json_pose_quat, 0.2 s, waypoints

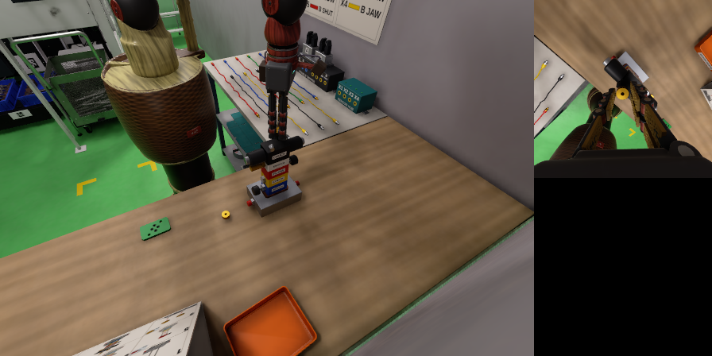R 584 69 270, 1 0 -100, 53 -85 0, 31. Base. Camera 937 -314 650, -48 46 -74, 69 72 0
{"arm": {"position": [0.584, 0.069, 0.270], "rotation": [0.002, 0.961, 0.275, 0.003], "gripper": 0.031}, "base": [0.000, 0.000, 0.000]}

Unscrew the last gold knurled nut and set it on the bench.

{"arm": {"position": [0.584, 0.070, 0.270], "rotation": [0.001, 0.984, 0.177, 0.003], "gripper": 0.014}}
